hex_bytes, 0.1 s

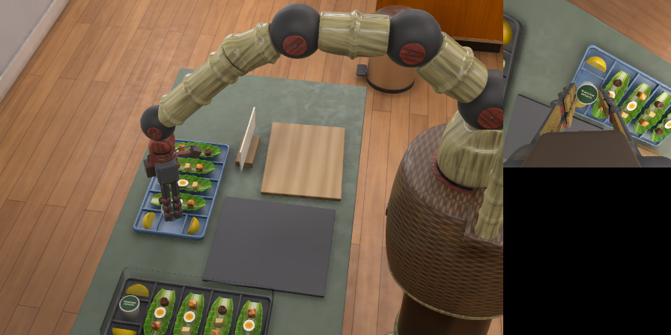R -218 1380 1316, 2 100 0, -33 0 94, 45. Base. Camera 2316, 0 69 73, 100 1 0

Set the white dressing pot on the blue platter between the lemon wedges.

7FF80284880D8067F2AD4800800800
